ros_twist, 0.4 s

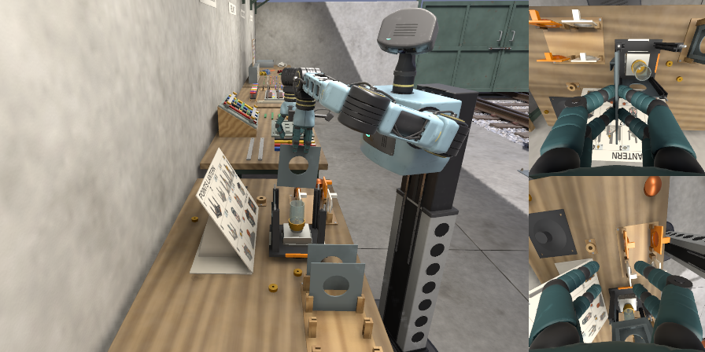R 326 -288 294, 0 0 -100, -93 37 0, 45, tips 19 -31 131, 19 31 131, -19 31 131, -19 -31 131. L 369 -39 319, 6 -5 -100, 25 97 -3, 0, tips 19 6 130, 19 -6 131, -19 -6 131, -19 7 130. Base. Camera 715 980 676, -20 -90 -39, -98 22 0

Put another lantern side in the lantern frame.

right_twist: {linear: {x: 0.000, y: 0.000, z: 0.000}, angular: {x: 0.00, y: 0.00, z: 0.00}}
right_gripper: {position: 0.046}
right_thumb: {thumb_x: 0.000, thumb_y: 0.000, thumb_z: 0.000}
right_index: {index_x: 0.000, index_y: 0.000, index_z: 0.000}
right_middle: {middle_x: 0.000, middle_y: 0.000, middle_z: 0.000}
right_ring: {ring_x: 0.000, ring_y: 0.000, ring_z: 0.000}
left_twist: {linear: {x: -0.005, y: 0.002, z: -0.017}, angular: {x: 0.00, y: 0.00, z: 0.00}}
left_gripper: {position: 0.000}
left_thumb: {thumb_x: -0.002, thumb_y: 0.003, thumb_z: 0.002}
left_index: {index_x: 0.000, index_y: 0.000, index_z: 0.000}
left_middle: {middle_x: 0.000, middle_y: 0.000, middle_z: 0.000}
left_ring: {ring_x: 0.000, ring_y: 0.000, ring_z: 0.000}
cmd_vel: {linear: {x: 0.000, y: 0.000}, angular: {z: 0.000}}
